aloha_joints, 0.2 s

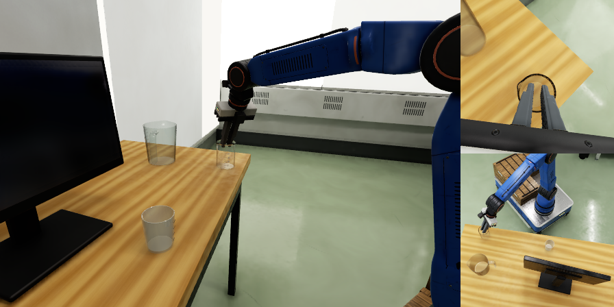R joints 77 9 93 -10 53 -157, 396 -794 852, -4 -44 -90, -99 11 -1, 14. Camera 867 -25 1130, -51 -79 -33, -85 53 4
[1.349, 0.152, 1.630, -0.170, 0.930, -2.732, 0.11]

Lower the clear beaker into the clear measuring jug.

[1.350, 0.155, 1.638, -0.172, 0.919, -2.730, 0.33]
